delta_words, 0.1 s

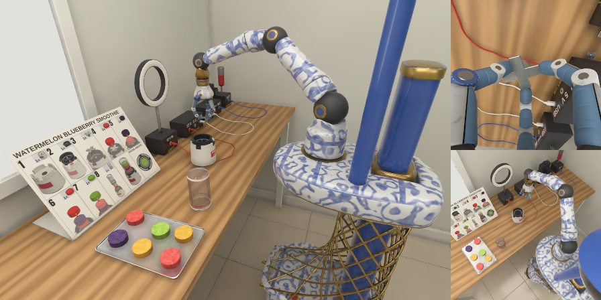R -108 436 1176, 1 100 1, -73 0 68, 39, tips 0 -28 147, 24 14 146, -24 14 146. Base. Camera 585, -1 47 88, 100 3 0

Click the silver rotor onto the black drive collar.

R left 2 up 18 near 48 cw 4 close 15t500504499i496497498m504498498 B500500500
